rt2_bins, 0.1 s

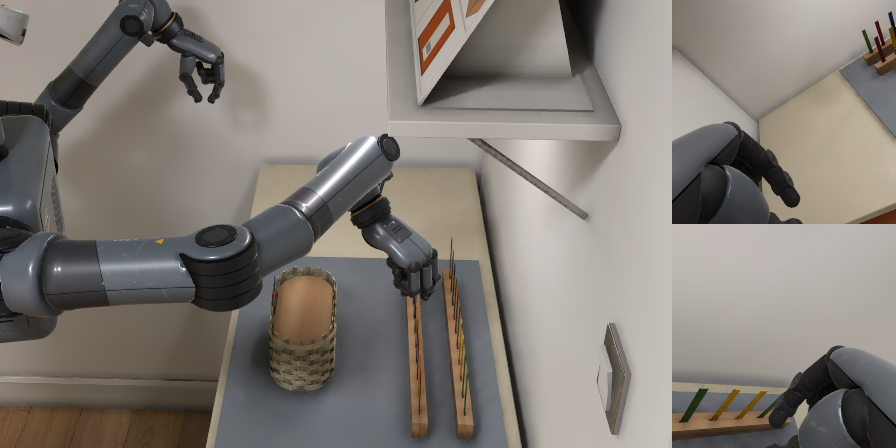R 671 -97 187, 9 -2 -100, 65 -75 7, 5, tips 17 31 124, 25 62 125, 6 44 75, -13 40 67. L 384 469 281, 0 0 -100, -100 0 0, 1, tips 17 -33 123, 25 -58 124, 6 -44 74, -13 -40 66. Base. Camera 332 -1339 1134, 14 83 -54, 99 -17 0

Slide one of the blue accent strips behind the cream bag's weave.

0 131 127 116 128 128 128 241 128 128 128 128 128 128 128 128 128 128 128 128 128 128 128 128 128 128 255 128 128 128 128 128 128 128 128 127 128 128 128 128 128 128
